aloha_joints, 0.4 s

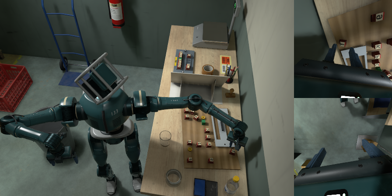R joints 132 53 -104 116 -59 97 -118, 360 -210 346, 0 0 -100, 0 100 0, 110. L joints 103 92 -111 46 94 -80 97, 257 781 130, 2 6 -100, -60 -79 -6, 39. Torso joints 499. Base. Camera 1002 191 1560, -65 4 -76, 10 100 -3
[1.801, 1.607, -1.942, 0.811, 1.634, -1.400, 1.696, 0.35, 2.305, 0.917, -1.819, 2.018, -1.030, 1.694, -2.062, 1.00, 0.499, 0.000, 0.000, 0.000]

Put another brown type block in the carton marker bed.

[1.696, 1.576, -2.047, 0.702, 1.816, -1.261, 1.707, 0.35, 2.305, 0.917, -1.819, 2.019, -1.030, 1.695, -2.062, 1.00, 0.499, 0.000, 0.000, 0.000]
